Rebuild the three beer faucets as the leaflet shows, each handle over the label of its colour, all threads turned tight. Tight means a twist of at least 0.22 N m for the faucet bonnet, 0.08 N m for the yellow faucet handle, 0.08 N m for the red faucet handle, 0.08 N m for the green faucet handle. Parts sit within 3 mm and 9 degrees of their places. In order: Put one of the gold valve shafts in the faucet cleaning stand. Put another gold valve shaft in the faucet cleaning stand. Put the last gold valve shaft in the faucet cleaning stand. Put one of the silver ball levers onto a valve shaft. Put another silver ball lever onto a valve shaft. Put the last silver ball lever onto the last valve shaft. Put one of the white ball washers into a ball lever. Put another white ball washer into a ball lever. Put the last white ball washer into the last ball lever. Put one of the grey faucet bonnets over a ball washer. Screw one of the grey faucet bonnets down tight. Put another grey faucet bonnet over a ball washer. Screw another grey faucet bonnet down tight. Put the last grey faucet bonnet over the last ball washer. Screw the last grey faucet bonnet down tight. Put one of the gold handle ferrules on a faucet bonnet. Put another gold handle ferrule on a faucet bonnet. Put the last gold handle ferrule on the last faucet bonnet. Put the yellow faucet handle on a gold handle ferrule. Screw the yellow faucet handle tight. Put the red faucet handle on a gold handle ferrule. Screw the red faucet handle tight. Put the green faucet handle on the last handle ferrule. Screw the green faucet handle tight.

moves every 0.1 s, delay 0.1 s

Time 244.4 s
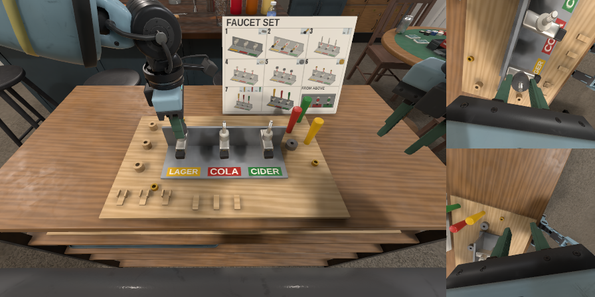C551 R580563306499600501550501414040e636519254 L473577327501600501514501401034e411500286 E500551

L500506500
L500505500
L500504500
hold
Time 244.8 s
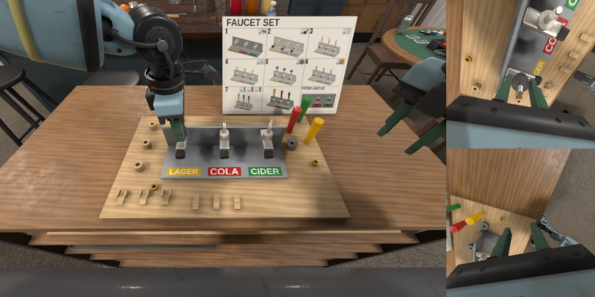C551 R580563306499600501550501414040e636519254 L473579327501600501514501401034e412501287 E500551

hold
L500500500
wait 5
L501500500500524500500
L501500500500548500500
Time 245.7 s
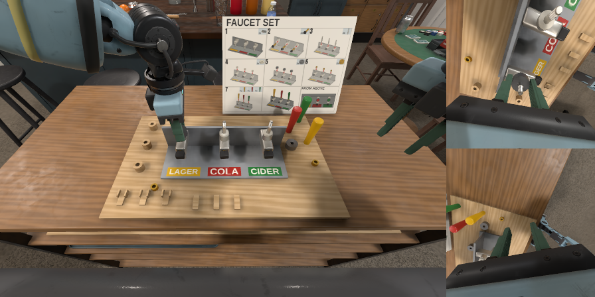C551 R580563306499600501550501414040e636519254 L473579327500600501509501400034e411501287 E500551

L501500500500557500500
L501500500500557500500
L501500500501557500500e495510503
L501500500500557500500
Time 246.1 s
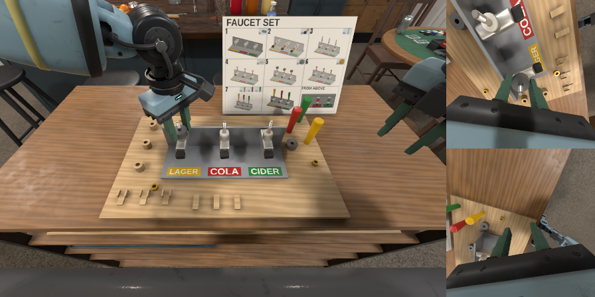C551 R580563306499600501550501414040e636519254 L473579327500600500440501420034e408507289 E500551

L501500501500557500500
L501500501500558500500
L502500501500557500500e496509502
L502500501500557500500
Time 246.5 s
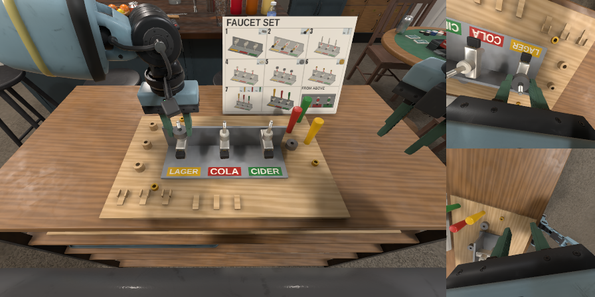C551 R580563306499600501550501414040e636519254 L473579327500600501400500505034e406512290 E500551

L502500501500558500500
L502500501501558500500e497509502
L502500501501557500500
L503500500500557500500
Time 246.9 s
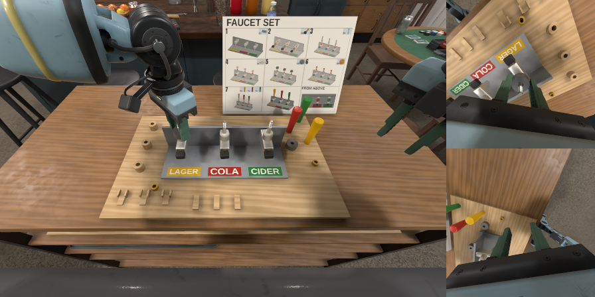C551 R580563306499600501550501414040e636519254 L473579327500600501431500573034e405516291 E500551

L503500500500557500500e500506502
L503500500501557500500
L503500500501558499500
L503500500500558499500
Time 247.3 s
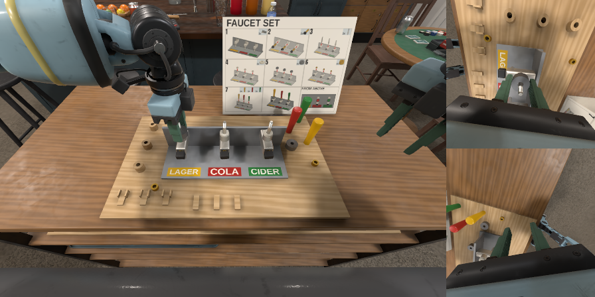C551 R580563306499600501550501414040e636519254 L473579327500600501510499599034e404519292 E500551

L503500500500557500500e499506501
L503500500500557499500
L503500499500558500500
L503500499500557500500e499506501
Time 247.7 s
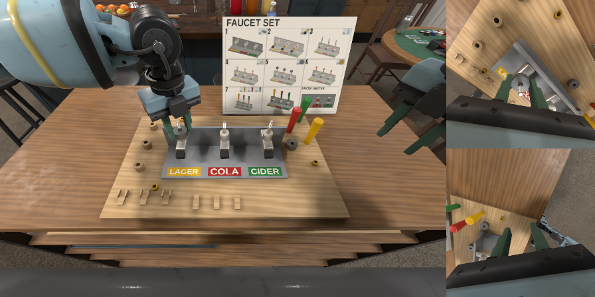C551 R580563306499600501550501414040e636519254 L473579328500600501582499557034e404523293 E500551

L503500499500557500500
L503500499500558500500
L502500499500558500500e500505501
L502500499500554500500
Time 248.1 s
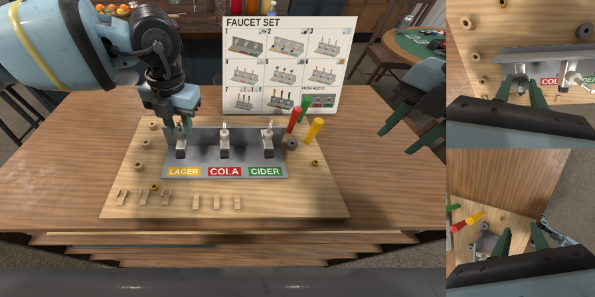C551 R580563306499600501550501414040e636519254 L473579327500600501597500474034e403526293 E500551

L502500499500533500500
L502500499500508500510
L502500499500478500509
L502500499500454500500e503493500
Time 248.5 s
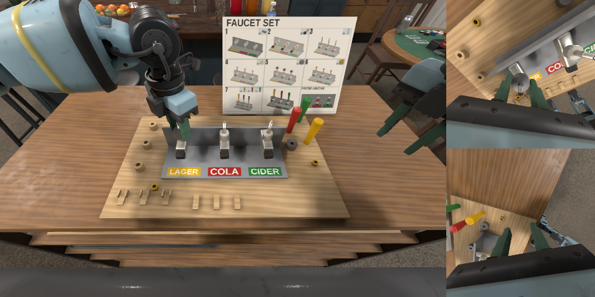C551 R580563306499600501550501414040e636519254 L473580327501600501576500435042e403527293 E500551

L500500500500445500500
L499500501500443499500
L499501500499442499500e501492499
L500500500499442500500
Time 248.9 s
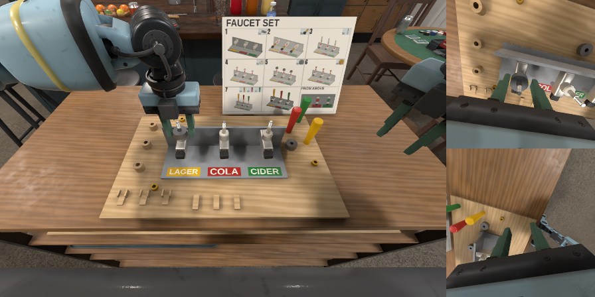C551 R580563306499600501550501414040e636519254 L473580327501600501599499512043e403525293 E500551

L501499500500443500500
L500500500500443500500
L499500500500442500500e500493498
L500500500500442500500
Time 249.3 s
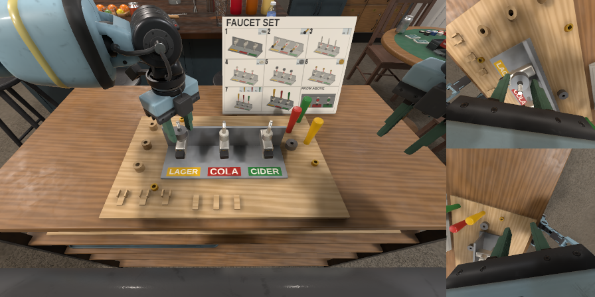C551 R580563306499600501550501414040e636519254 L473580327500600501554499584043e404522293 E500551

L500500500500443499500
L500500500500443499500e501492498
L500499500500443500500
L500500500500443500500
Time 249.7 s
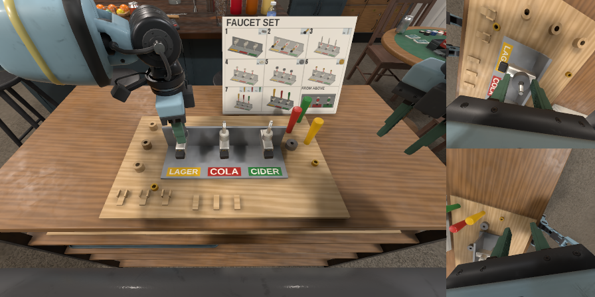C551 R580563306499600501550501414040e636519254 L473579327501600501470500595043e404518292 E500551

L500500500500442500500e504489498
L500500500500442500500
L500499500500443500500
L500500500500443499500e503489497
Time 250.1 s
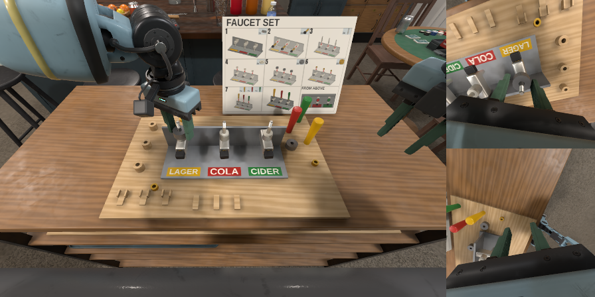C551 R580563306499600501550501414040e636519254 L473579327500600501412500548043e406514291 E500551

L500500500500443500500
L500500500500442500500
L500500500500442500500
L500500500500443499500e504488496
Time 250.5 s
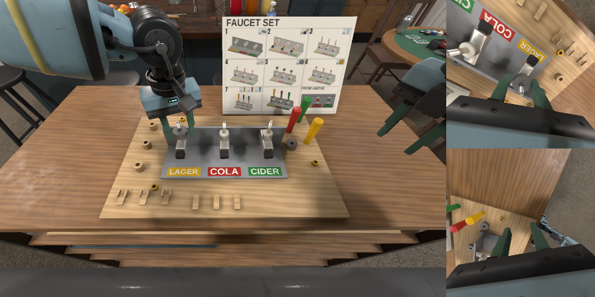C551 R580563306499600501550501414040e636519254 L473579327500600501412501453043e407510290 E500551

L500500500500443499500
L499500500499443500500
L499500500499443500500
L500500500500446500483e508486495
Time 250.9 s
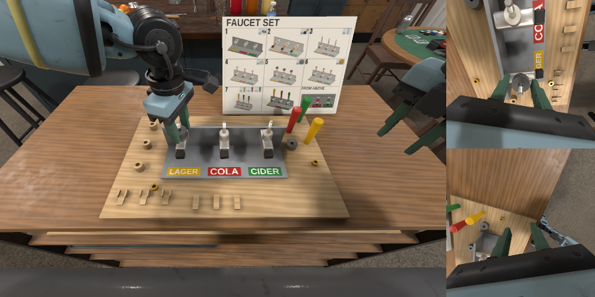C551 R580563306499600501550501414040e636519254 L473580327501600501479501402043e409505288 E500551

L501500500500466500500
hold
hold
L500499500500500500500
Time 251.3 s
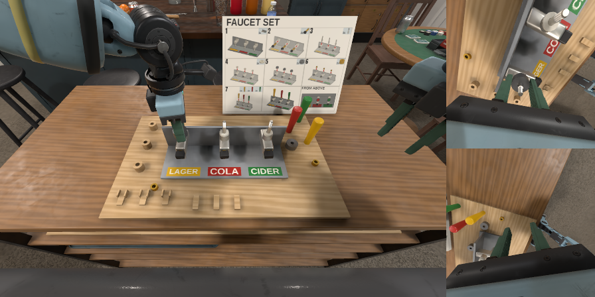C551 R580563306499600501550501414040e636519254 L473579327500600501520501402034e412501287 E500551

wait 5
L500498500
hold
hold
L500498500500524500500
L501498500500549500500
L501498500500557500500
